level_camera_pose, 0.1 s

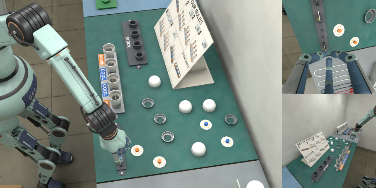R -100 1171 650, 18 98 3, 87 -14 -48, 12, tips 0 -15 147, 11 7 146, -12 7 146. Base. Camera 1265, -2 78 62, 100 2 0
R475793413518598503587486452012t500500500i500500500m500500500 B500500500

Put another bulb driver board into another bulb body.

R475794413514599502594488467015i502501501m498501501
